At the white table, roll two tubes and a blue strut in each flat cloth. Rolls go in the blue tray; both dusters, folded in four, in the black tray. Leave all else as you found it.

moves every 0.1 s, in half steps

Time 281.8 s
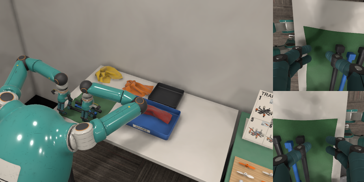C539 R446781524500600500455500411028t500477646i512522647m488522647e516732500 L409782541500600500545500589027t500523646i512478647m488478647e346726581

R500500500 L500500500
hold
Rt500499500i500501500m500501500 Lt500502500i500498500m500498500
R498504499 L500504500
R497510497500502500500 L499510498
R493514494 L499514498
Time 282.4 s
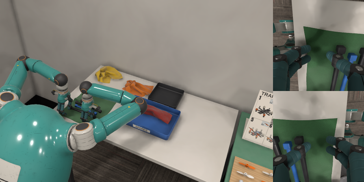C539 R446782524500600500454500411030t500476646i512523647m488523647e516733501 L409784540500600500545500589031t500525646i512477647m488477647e346726581

R493514496501502502500 L499516498
R495514496501502502500 L499514498
R495512496500504500500 L499512498
hold
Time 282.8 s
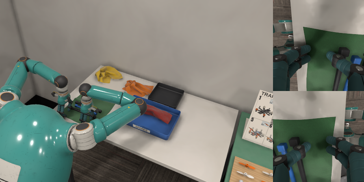C539 R445785523500600500452500412030t500476646i512523647m488523647e516735501 L409786540500600500545500589031t500525646i512476647m488476647e347728581

R498502499500500500500
hold
hold
R500502500 L500502500
R500506500 L500506500500498500500
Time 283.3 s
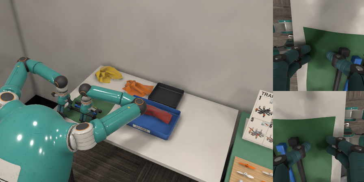C539 R445785523500600500452500412030t500476646i512523647m488523647e516735501 L409786540500600500545500589031t500525646i512476647m488476647e346729581

R500510500 L500510500
R500510500 L500510500
R500508500
Rm500501500
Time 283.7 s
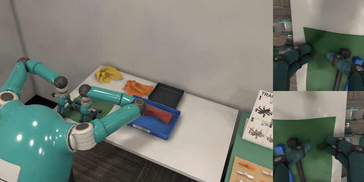C539 R444786523500600500452500412030t500476646i512523647m488523647e516736501 L409787540500600500544500590031t500525646i512477646m488477646e347729582

L500506500
R502506501 L500504500
R502504501t500499500 Lt500499499
Rm500501500
Ri500501500
hold
Rt500499500 Lt500501501
Li500498501m500499501
hold
Rt500499500
hold
Rt500504500i500496500m500496500 L501506502t500495500i500505500m500505500
R501504502 L501504504
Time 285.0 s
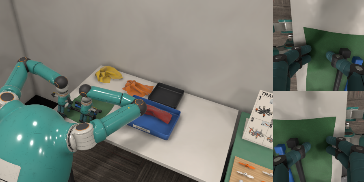C539 R445786523500600500452500412028t500477645i512522646m488522646e516736501 L409787540500600500545500590027t500523646i512479647m488479647e347729582

R503504505t500504500m500496500 L503504505t500495500m500505500
R505504505t500504500i500496500m500496500 L502504507t500495500i500505500m500505500
R505504505t500504500m500496500 L502504507t500495500i500505500m500505500
R503504505t500504501i500496501m500496501 L503506505t500495500m500505500
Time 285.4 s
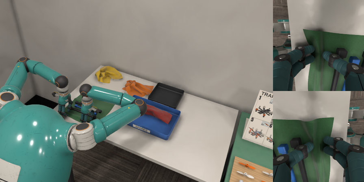C539 R445786524500600501452500412018t500482645i512518646m488517646e516736501 L410787541500600500544500590015t500517646i512485646m488485646e346729582

R503504505t500504501i500497501m500496501 L503506505t500495500i500504500m500505500
R503506505t500504500i500496500m500496500 L501504504t500495500i500504500m500504500
R503506505t500505500i500495500m500495500 L500504506t500495500i500504500m500504500
R503506505t500505500i500495500m500495500 L502506507t500495500i500504500m500504500
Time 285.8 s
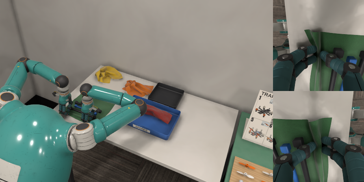C539 R446786525500600501452500412008t500487645i512513646m488512646e516736501 L410787542500600500544500590004t500510645i512489646m488490646e346729582

R503504505t500504500i500496500m500496500 Lt500496500i500504500m500504500
R505504504t500504500i500496500m500495500 L501504504t500496500i500504500m500504500
R503506503t500504500i500496500m500495500 L501504504t500496500i500504500m500504500
Rt500504500i500496500 L501506502t500496500i500504500m500504500
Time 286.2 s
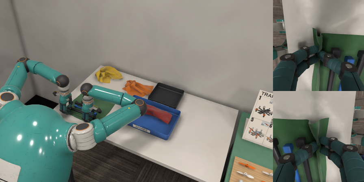C539 R446786526499600501452500412000t500492645i512508646m488508647e516736500 L410787543500600500545500590000t500506645i512493646m488493647e346729582

Rt500504500i500496500m500495500 L499506502t500496500i500504500m500505500
R502504501t500499500i500495500m500495500 Lt500500499i500505500m500501500
Rt500499500i500495500m500499500 L499506502i500506500
Ri500494500 Lt500497499i500502499m500503499
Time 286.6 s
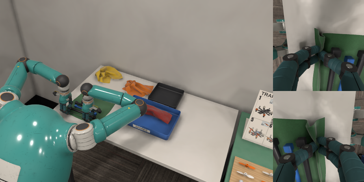C539 R446786526499600501452500412000t500491646i512505647m488506647e516736500 L410787543500600500545500590000t500508646i512496647m488494647e346729582

Rt500502499i500499499m500498499 Lt500487495i500507496m500510496
Rt500511495i500493496m500491496 Lt500477489i500514492m500517492
Rt500520489i500486492m500483492 Lt500472483i500520488m500521488
Rt500526484i500480489m500479489 Li500520489
